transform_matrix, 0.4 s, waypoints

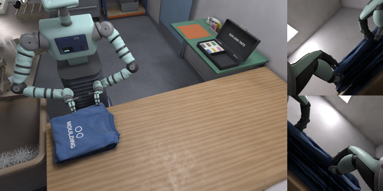R 454 -88 70, 93 13 -35, 34 5 94, 4, tips 13 29 105, 17 48 106, 4 44 106. L 440 61 68, 93 -13 -34, -34 5 -94, 21, tips 13 -20 105, 18 -55 106, 3 -53 106. Base. Camera 1205 66 985, -61 25 -75, 35 94 3
right matrix: -0.142 0.344 0.928 0.454 0.990 0.046 0.134 -0.088 0.003 0.938 -0.347 0.070; gripper: 0.004; thumb: 0.013 0.029 0.105; index: 0.017 0.048 0.106; middle: 0.004 0.044 0.106
left matrix: -0.136 -0.339 0.931 0.440 -0.991 0.047 -0.128 0.061 -0.001 -0.939 -0.343 0.068; gripper: 0.021; thumb: 0.013 -0.020 0.105; index: 0.018 -0.055 0.106; middle: 0.003 -0.053 0.106
base: 0.000 0.000 0.000

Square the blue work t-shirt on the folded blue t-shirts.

right gripper: 0.000; thumb: 0.013 0.037 0.104; index: 0.017 0.040 0.104; middle: 0.004 0.039 0.105
left matrix: -0.136 -0.339 0.931 0.438 -0.991 0.047 -0.128 0.061 0.000 -0.940 -0.342 0.070; gripper: 0.005; thumb: 0.013 -0.028 0.105; index: 0.018 -0.044 0.105; middle: 0.003 -0.043 0.105
